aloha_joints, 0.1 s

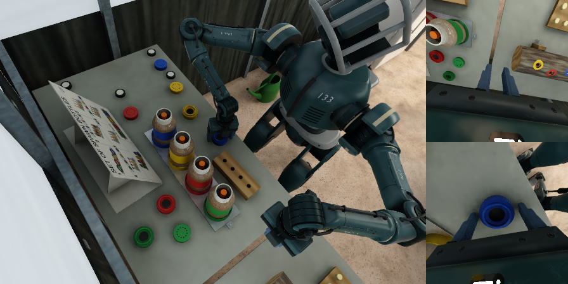R joints 93 44 -116 131 75 -70 23, 309 -152 16, -1 0 -100, -91 41 1, 86. L joints 108 45 -88 81 100 -107 38, 509 276 282, 0 0 -100, 0 100 0, 23. Torso joints 354. Base. Camera 798 262 996, -39 -36 -85, -80 59 12
[1.882, 0.792, -1.531, 1.419, 1.752, -1.861, 0.662, 0.21, 1.615, 0.770, -2.032, 2.278, 1.314, -1.226, 0.399, 0.78, 0.354, 0.000, 0.000, 0.000]

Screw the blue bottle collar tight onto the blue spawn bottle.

[1.882, 0.792, -1.530, 1.419, 1.752, -1.861, 0.662, 0.21, 1.617, 0.771, -2.031, 2.279, 1.317, -1.228, 0.398, 0.45, 0.354, 0.000, 0.000, 0.000]
